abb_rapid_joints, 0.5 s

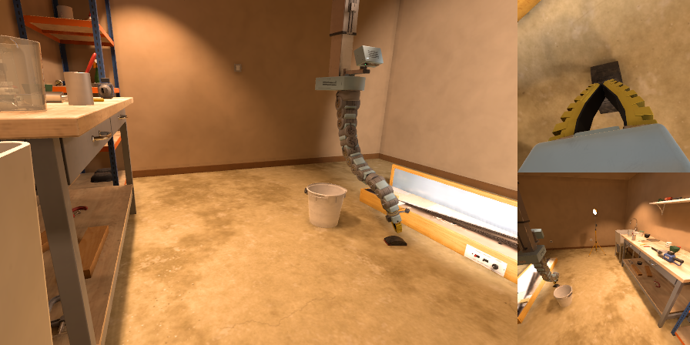R joints 17 6 -6 15 11 -25 -80, 605 59 85, 17 36 -92, 90 -44 -1, 0. Torso joints 24. Base. Camera 1631 -1503 929, -85 45 -27, 46 89 2
MoveAbsJ [17.1,6.0,-6.3,15.2,11.0,-24.8,-80.0], vmax, fine, tool0;
g_MoveTo 0.0;
Set_torso [24.2];
Set_base [0.0,0.0,0.0];

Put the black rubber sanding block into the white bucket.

MoveAbsJ [17.0,5.7,-6.3,15.8,10.9,-25.4,-79.8], vmax, fine, tool0;
g_MoveTo 69.1;
Set_base [0.0,-0.2,0.0];
